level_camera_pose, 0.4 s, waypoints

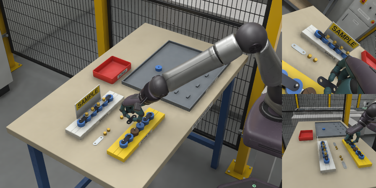R -36 1058 1144, 0 100 0, -83 0 55, 6, tips 18 32 107, 18 60 108, 7 45 63, -10 43 56, -22 42 51. Camera 1125, 0 63 78, 100 0 0
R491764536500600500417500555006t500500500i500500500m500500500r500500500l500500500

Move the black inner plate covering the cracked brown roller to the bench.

R475774547500600500417500555000t500507496i501492496m500499501r501499500l501500500
